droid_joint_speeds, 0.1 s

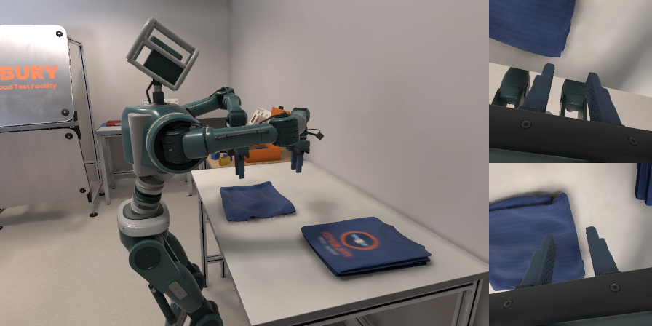R joints 98 23 -94 76 -81 91 59, 530 -98 208, -3 1 -100, -10 -100 -1, 37. L joints 107 1 -96 108 -77 80 100, 297 -77 209, 3 0 -100, -9 -100 -1, 38. Torso joints 420. Base. Camera -105 -1127 581, 36 89 -28, 93 -37 -1

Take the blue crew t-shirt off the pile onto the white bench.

[-0.22, 0.38, 0.05, 0.42, -0.07, -0.44, 0.06, 0.64, -0.07, -0.38, -0.23, -0.28, -0.02, 0.13, 0.05, 0.64, 0.001, 0.000, 0.000, 0.00]
